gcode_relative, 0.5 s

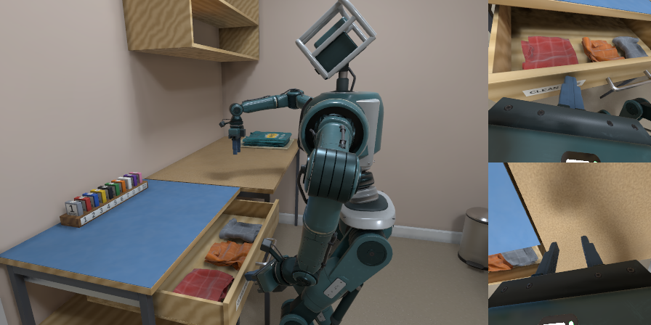R 509 -360 948, 1 0 -100, -1 -100 0, 43. L 254 344 760, 78 -37 -51, -43 -90 1, 0. Base. Camera 57 1050 1303, 27 -92 -27, -96 -28 -2

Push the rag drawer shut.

T2 G91 G1 X35.8 Y-0.5 Z0.0
